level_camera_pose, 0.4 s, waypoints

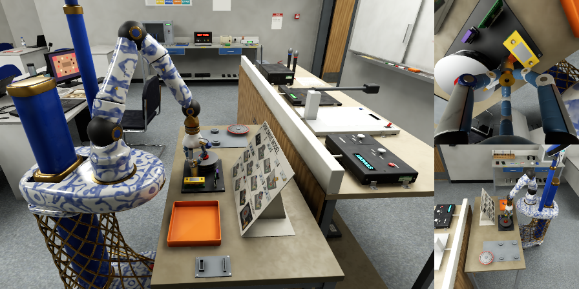R -101 606 968, 1 100 0, -94 1 -33, 23, tips 0 -19 146, 17 10 146, -17 9 146. Base. Camera 1512, 0 47 88, 100 0 0
R475652492501600500406501467023t500500500i500500500m500500500 B500500500

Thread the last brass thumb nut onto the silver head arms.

R475651492501600500407501463010t500499500i501500500m499500500
